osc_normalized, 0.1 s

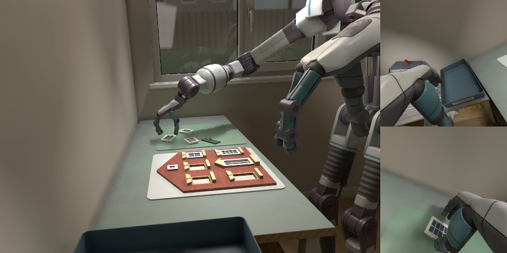R 719 -466 53, 0 -1 -100, 83 -55 0, 65, tips 21 15 153, 30 100 155, 6 101 154. L 674 483 299, 2 0 -100, -100 0 -2, 119, tips 21 13 152, 30 -130 154, 6 -130 154. Base. Camera 977 780 418, -28 -92 -26, -95 30 -5

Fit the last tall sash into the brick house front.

[0.002, 0.003, -0.022, 0.006, -0.003, -0.007, -0.10, 0.000, 0.000, 0.000, 0.000, 0.000, 0.000, 0.000, 0.000, 0.000, 0.000, 0.000, 0.000, 0.000, 0.000, 0.000, -1.00, 0.000, 0.000, 0.000, 0.000, 0.000, 0.000, 0.000, 0.000, 0.000, 0.000, 0.000, 0.000]
